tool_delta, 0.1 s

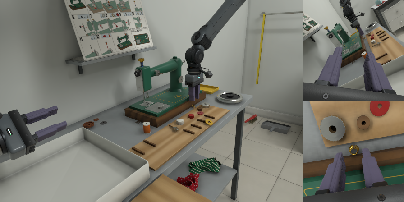R 187 391 1007, 0 100 0, -68 -1 -74, 30. L -260 223 492, 68 0 74, 53 69 -49, 38. Base. Camera 449, -3 36 93, 100 7 0

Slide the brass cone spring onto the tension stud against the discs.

R500500516500500500500 L500500500
